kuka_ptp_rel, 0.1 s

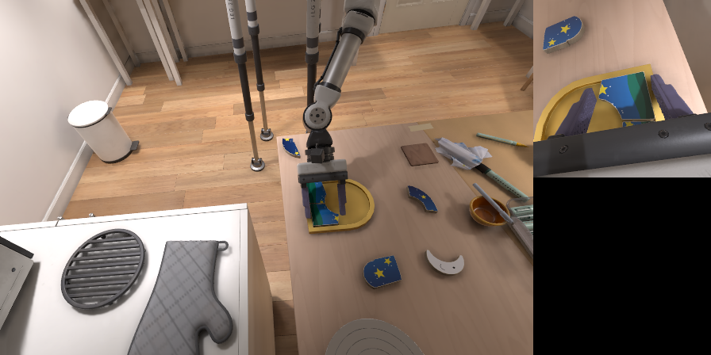R joints -59 96 127 89 -28 -29 85, 896 242 30, 74 16 -65, 22 -98 1, 72. Torso joints 634. Base. Camera 1246 215 603, -60 -18 -78, -17 98 -9

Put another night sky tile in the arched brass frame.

PTP_REL {A1 0.47, A2 2.29, A3 0.28, A4 2.52, A5 -5.01, A6 -2.86, A7 0.79}
SET_torso({t1 2.4})
